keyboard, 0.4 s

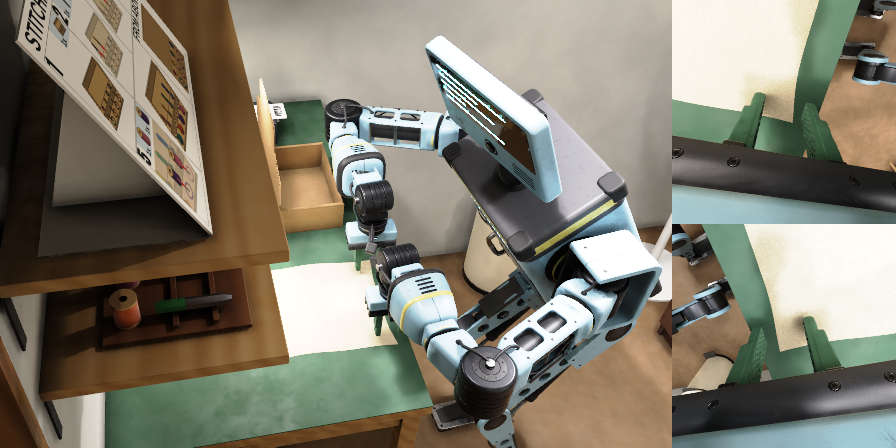R 136 1232 1183, 2 100 -1, -99 1 -17, 40. L 175 1228 986, 1 100 1, 98 -1 18, 40. Base. Camera 1255, 3 68 73, 100 -5 0

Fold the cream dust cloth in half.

R> f11 L> f11
